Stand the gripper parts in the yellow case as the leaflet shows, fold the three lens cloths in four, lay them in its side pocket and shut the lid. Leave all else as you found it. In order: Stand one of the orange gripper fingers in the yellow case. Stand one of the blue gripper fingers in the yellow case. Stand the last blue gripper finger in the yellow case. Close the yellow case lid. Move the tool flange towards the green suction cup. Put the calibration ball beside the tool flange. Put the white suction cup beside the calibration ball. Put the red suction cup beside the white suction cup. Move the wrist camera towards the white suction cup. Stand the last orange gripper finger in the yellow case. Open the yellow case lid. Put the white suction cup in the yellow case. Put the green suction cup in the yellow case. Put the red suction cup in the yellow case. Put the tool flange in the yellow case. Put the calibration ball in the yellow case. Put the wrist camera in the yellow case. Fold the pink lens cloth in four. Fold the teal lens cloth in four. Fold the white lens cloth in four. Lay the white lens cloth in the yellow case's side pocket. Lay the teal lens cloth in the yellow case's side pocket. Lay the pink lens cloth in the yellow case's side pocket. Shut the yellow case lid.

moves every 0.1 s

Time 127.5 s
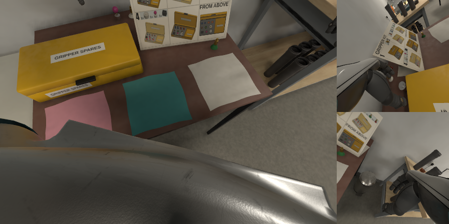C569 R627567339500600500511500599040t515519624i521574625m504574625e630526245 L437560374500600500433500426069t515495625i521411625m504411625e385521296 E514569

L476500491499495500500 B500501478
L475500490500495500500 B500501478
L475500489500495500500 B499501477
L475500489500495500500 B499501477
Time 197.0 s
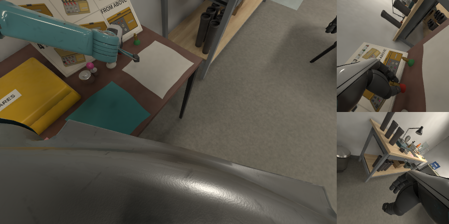C569 R627567340500600500511500599040t515519624i521574625m504574625e630527244 L447601363473591532501533406009t515467624i521444626m504442625e397530308 E514569

L499512500
L500506500
hold
hold
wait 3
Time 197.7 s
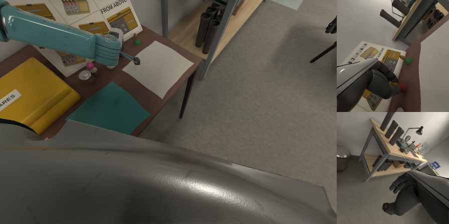C569 R627568340500600500511500599040t515519624i521574625m504574625e630528244 L447603363473591532501533406009t515467624i521444626m504442625e397532309 E514569

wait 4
L500502500
L500503500
L500504500
L500503500
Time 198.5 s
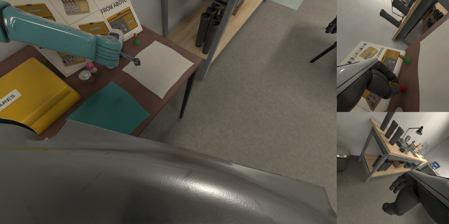C569 R627568340500600500511500599040t515519624i521574625m504574625e630528244 L447605363473591532501533406009t515467624i521444626m504442625e398533309 E514569

hold
hold
Lt500497500i500503499m500500501
Lt500499500i500501500m500501500
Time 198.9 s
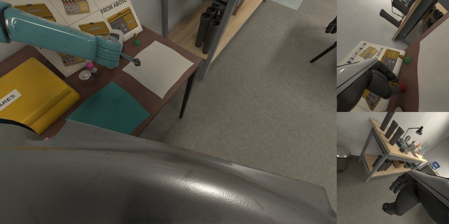C569 R627568340500600500511500599040t515519624i521574625m504574625e630528244 L447605363473591532501533406010t515467624i521444626m504442626e398533309 E514569

Lt500501500i500499500m500499500
Lt500502500i500498500m500498500
Lt500503500i500498500m500497500
Lt500503500i500497500m500497500
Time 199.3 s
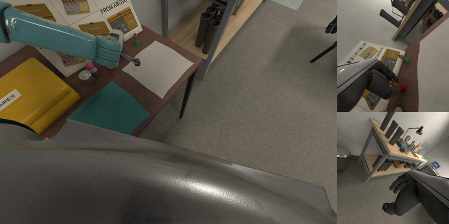C569 R627568340500600500511500599040t515519624i521574625m504574625e630528244 L447605363473591532501533406014t515469624i522441626m504440626e398533309 E514569

Lt500508500i500490499m500492499
Lt501508500i500489499m500491499
Lt501505500m500493500
Lt500501500
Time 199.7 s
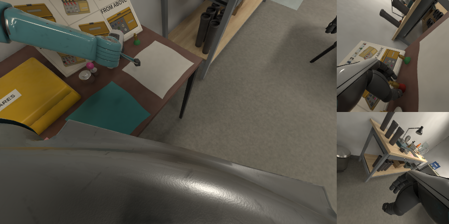C569 R627568340500600500511500599040t515519624i521574625m504574625e630528244 L447605363473591532501533406031t515477624i522431625m504431625e398533309 E514569

hold
hold
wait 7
L500488500
L501475500
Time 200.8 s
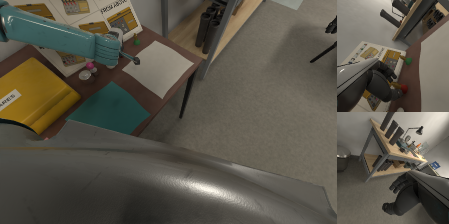C569 R627568340500600500511500599040t515519624i521574625m504574625e630528244 L447601363473591532501534406032t515477624i522430625m504430625e397532308 E514569

L505465498498502499500
L511461496495505496500
L518466494492508494500
L523474493491510493500
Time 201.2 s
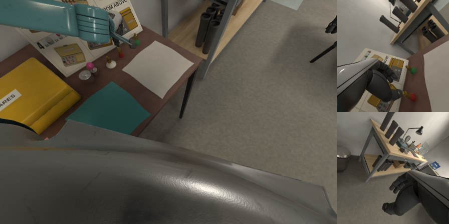C569 R627567340500600500511500599040t515519624i521574625m504574625e630528244 L453587360481595526495526403032t515477624i522429625m504430625e393526305 E514569

L525478492490511492500
L525479492490512491500
L524481493490511492500e500487498
L521484494491509493500
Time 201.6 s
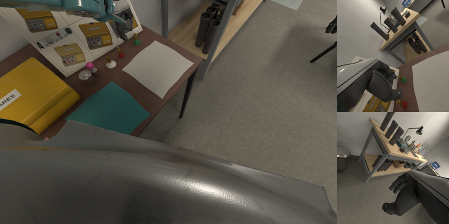C569 R627567339500600500511500599040t515519624i521574625m504574625e630527244 L464578357496599514481513403032t515477624i522429625m504430625e392521303 E514569

L516487496493507494500
L511490497496505496500
L506494498498503498500
hold
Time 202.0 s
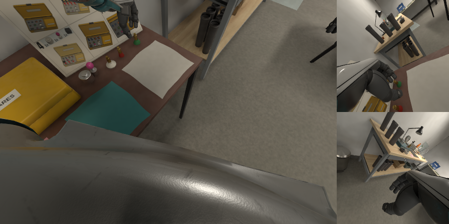C569 R627567339500600500511500599040t515519624i521574625m504574625e630527244 L468575355502600509475509403032t515477624i522429625m504430625e392518303 E514569

hold
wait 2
R499500500500500501500
R495500502501501504500
R490499503503503508500
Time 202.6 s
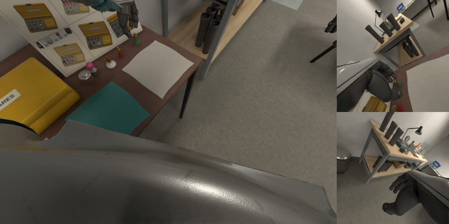C569 R626567340496600501512499599040t515519624i521574625m504574625e630528244 L468575355502600509476509403032t515477624i522429625m504430625e392518303 E514569

R485499504504505512500
R480498505505506517500e501500497
R476495507506508521500e501500496
R473491507507510526500e502501495
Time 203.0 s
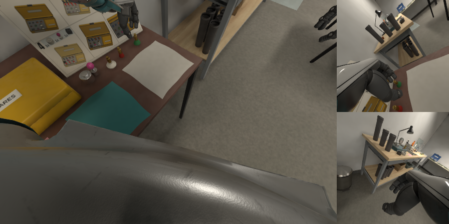C569 R616566343470595510523496597040t515519624i521574625m504574625e630529243 L468576356502600509476509403032t515477624i522429625m504430625e392519304 E514569

R470489507507512531500e503503493
R470484508506514536500e503504492
R471478508505515541500e502504493
R474473508504517545500e502504492
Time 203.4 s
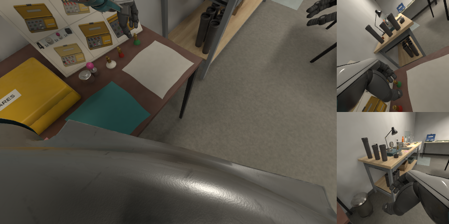C569 R601557347429565528542508590040t515519624i521574625m504574625e631530239 L468575355502600509476509403032t515477624i522429625m504430625e392519303 E514569

R480470507502519549500e503505490
R488468507499520554500e503504489
R496464507498520557500e502503491
R505463506497521560500e502503490
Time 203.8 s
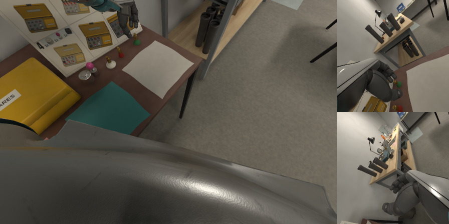C569 R597539351415499552546547576040t515519624i521574625m504574625e632531235 L468575355502600509476509403032t515477624i522429625m504430625e392519303 E514569

R513466505495521563500e502503491
R521471505494519565500
R527476504494518566500
R531484502493518566500
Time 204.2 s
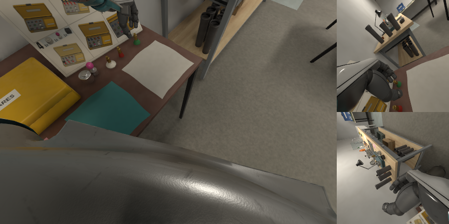C569 R608525353465443574500579561040t515519624i521574625m504574625e633532232 L468575355502600509476509403032t515477624i522429625m504430625e392518303 E514569

R532493499493517567500
R531502497493516568500e501499495
R529511495494516567500e500497498
R524517492495517565500e500499498
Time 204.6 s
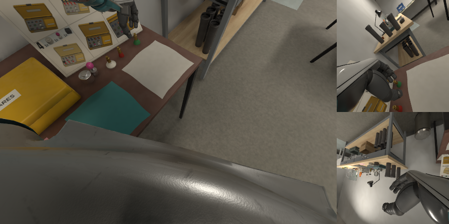C569 R624528352541455579444556561040t515519624i521574625m504574625e633532230 L468575355502600509476509403032t515477624i522429625m504430625e392519303 E514569

R518523489495517564500e500499499
R511528487496517562500e501498497
R505529485497518560500e500498500
R499531483496519557500e500498500
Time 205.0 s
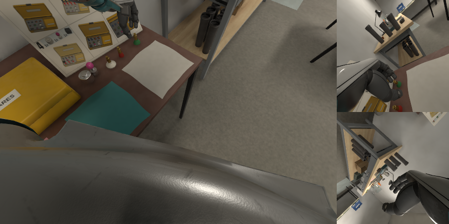C569 R630542346575516564435501576040t515519624i521574625m504574625e633531229 L468575355502600509476509403032t515477624i522429625m504430625e392518303 E514569

R493531480496519553500e500498499
R489531479495520549500e500498499
R486530478495521546500e500500499
R483527477494522542500e500499500
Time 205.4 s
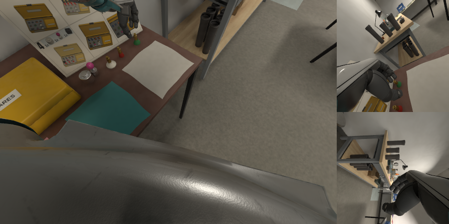C569 R624557335559571539472472592040t515519624i521574625m504574625e634531228 L468575355502600509476509403032t515477624i522429625m504430625e392518303 E514569

R483525476493522537500e500498500
R482521476493521533500e500498500
R482519477493521529500e500499501
R483516478493520525500e500500501
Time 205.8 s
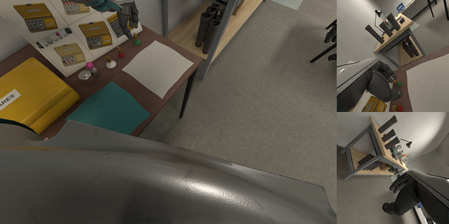C569 R615567324528595516515479597040t515519624i521574625m504574625e634530228 L468575355502600509476509403032t515477624i522429625m504430625e392518303 E514569

R485513480494518521500e500498500
R487511481494516517500
R489508484494513514500
R491506486495511511500
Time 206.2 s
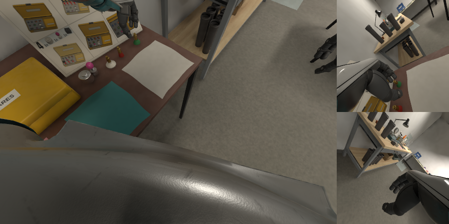C569 R609571316507600504539493592040t515519624i521574625m504574625e634530228 L468575355502600509476509403032t515477624i522429625m504430625e392518303 E514569

R493505489496509508500
R495503493497506505500
R497502496498503503500
hold
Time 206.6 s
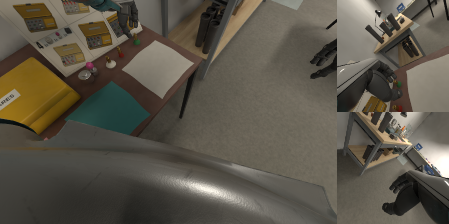C569 R607572313500600500547500588040t515519624i521574625m504574625e634530228 L468575355502600509476509403032t515477624i522429625m504430625e392518303 E514569

R500500499
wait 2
E498499
E484491
E457476
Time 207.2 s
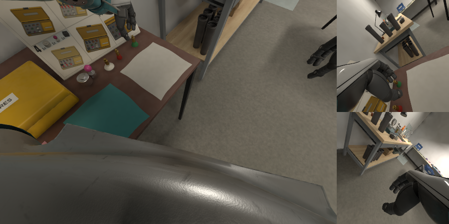C567 R604573316500600500543500590040t515519624i521574625m504574625e634530232 L464575353501600509479509403032t515477624i522429625m504430625e390519299 E512568

E424457
E394441
E377431
E375429
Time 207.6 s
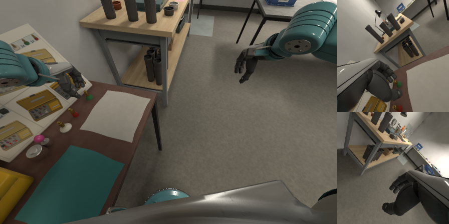C553 R558577349500600500499500600040t515519624i521574625m504574625e621535286 L415580321497600508524509403032t515477624i522429625m504430625e373523239 E486553

E389437
E417453
E452473
hold
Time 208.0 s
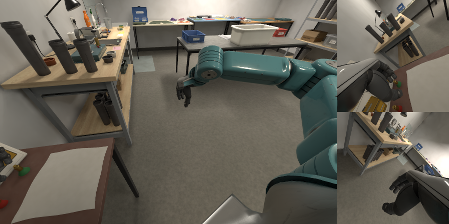C542 R514582358500600500465500594040t515519624i521574625m504574625e595539321 L390584284495600507555509417032t515477624i522429625m504430625e377528192 E466542

hold
hold
hold
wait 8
B500499504
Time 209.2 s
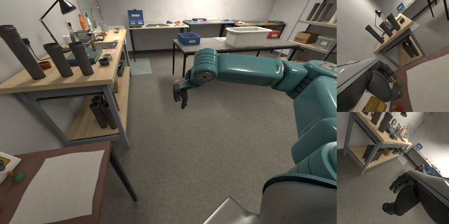C541 R512582358500600500464500593040t515519624i521574625m504574625e594539322 L389584282495600507556509418032t515477624i522429625m504430625e378528191 E466541

B501496511
B501493519
B501491526
R500500500 B502489533
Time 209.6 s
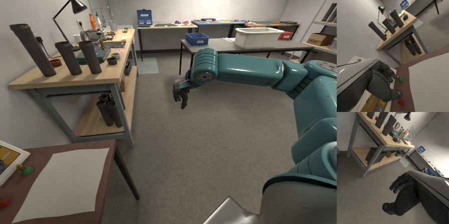C541 R512582358500600500464500593040t515519624i521574625m504574625e595539321 L389584282495600507556509418032t515477624i522429625m504430625e377528192 E466541

B502486540
B502484547
B503482552
B504481558
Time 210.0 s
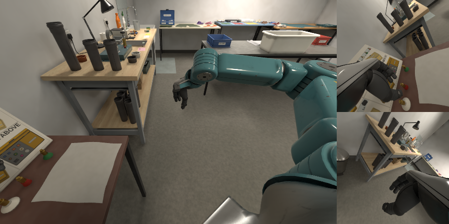C541 R512582358500600500464500593040t515519624i521574625m504574625e595539320 L389584282495600507556509418032t515477624i522429625m504430625e376528193 E466541

B504479563
B504477567
B504476571
B505475575
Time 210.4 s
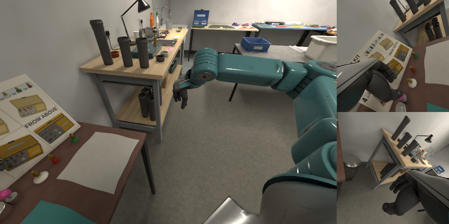C541 R512582358500600500464500593040t515519624i521574625m504574625e596539319 L389584282495600507556509418032t515477624i522429625m504430625e376528194 E466541

B505474578
B505473580
R500500500500501500500 B505472581
B505472581
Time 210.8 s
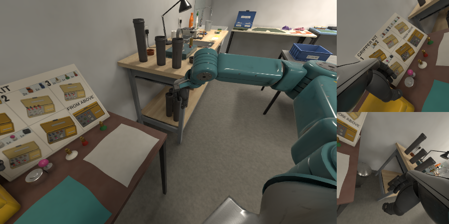C541 R512582358500600500465500594040t515519624i521574625m504574625e596539319 L389584282495600507556509418032t515477624i522429625m504430625e376528194 E466541

B506473581
R500500500 B506473581
B505473580
B505474578
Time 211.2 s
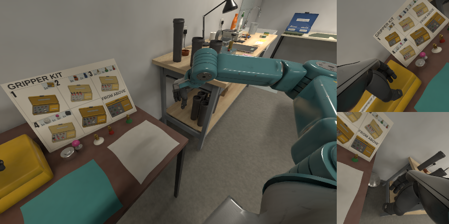C541 R512582358500600500465500594040t515519624i521574625m504574625e596539319 L389584282495600507556509418032t515477624i522429625m504430625e376528194 E466541

B505475575
B504476572
B504477568
B504478564
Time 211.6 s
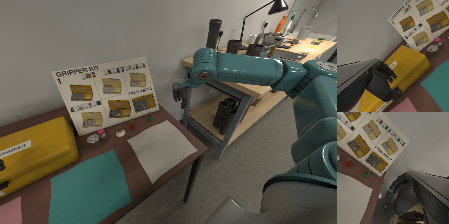C541 R512582358500600500465500594040t515519624i521574625m504574625e595539320 L389584282495600507556509418032t515477624i522429625m504430625e376528193 E466541

B503480559
B503482553
B503484547
B502486540
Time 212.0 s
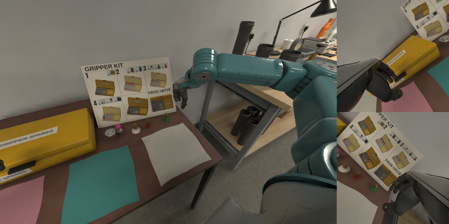C541 R512582358500600500465500594040t515519624i521574625m504574625e595539321 L389584282495600507556509418032t515477624i522429625m504430625e377528192 E466541

B502488534
B501491527
B501494520
B501496513
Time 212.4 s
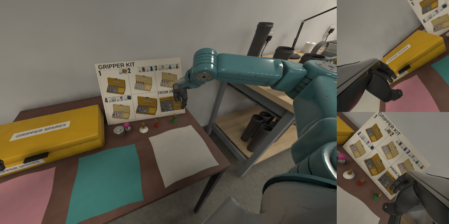C541 R512582358500600500465500594040t515519624i521574625m504574625e594539322 L389584282495600507556509418032t515477624i522429625m504430625e377528191 E466541

hold
B497497504
B493493509
B488488518
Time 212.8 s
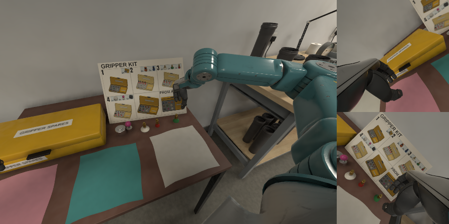C541 R512582358500600500465500594040t515519624i521574625m504574625e594539322 L389584282495600507556509418032t515477624i522429625m504430625e377528192 E466541

B484482526
B479477533
B475472540
B471468546
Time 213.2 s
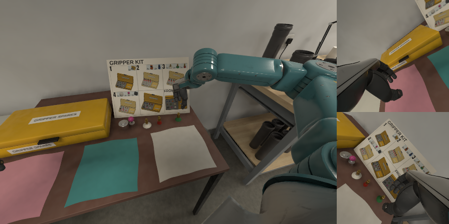C541 R512582358500600500465500594040t515519624i521574625m504574625e593539321 L389584282495600507556509418032t515477624i522429625m504430625e375528193 E466541

B468464552
B465460557
B462456562
B460453566
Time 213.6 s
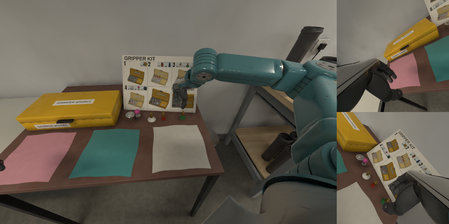C541 R512582358500600500465500594040t515519624i521574625m504574625e593539321 L389584282495600507556509418032t515477624i522429625m504430625e374528195 E466541

B458451569
B457449572
B456447574
B455446575
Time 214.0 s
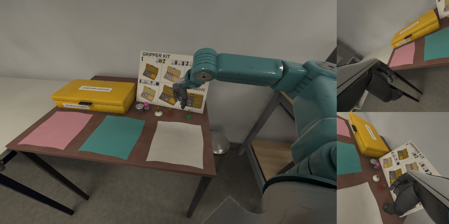C541 R512582358500600500465500594040t515519624i521574625m504574625e593539321 L389584282495600507556509418032t515477624i522429625m504430625e373528195 E466541

B454446575
B455447575
B456448574
B457449571
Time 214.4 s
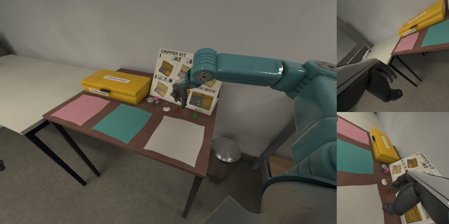C541 R512582358500600500465500594040t515519624i521574625m504574625e593539321 L389584282495600507556509418032t515477624i522429625m504430625e374528195 E466541

B458452568
B460454565
B463457561
B466461556
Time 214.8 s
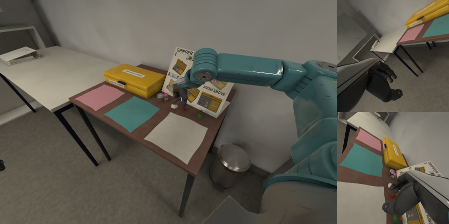C541 R512582358500600500465500594040t515519624i521574625m504574625e593539321 L389584282495600507556509418032t515477624i522429625m504430625e374528194 E466541

B469465550
B473469544
B477474538
B481479531
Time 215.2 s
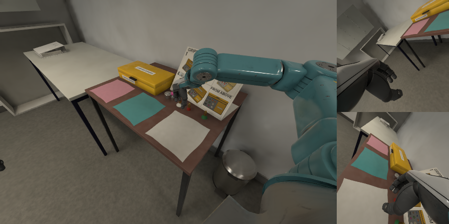C541 R512582358500600500465500594040t515519624i521574625m504574625e593539322 L389584282495600507556509418032t515477624i522429625m504430625e376528192 E466541

B485484524
B489490516
B494495508
hold
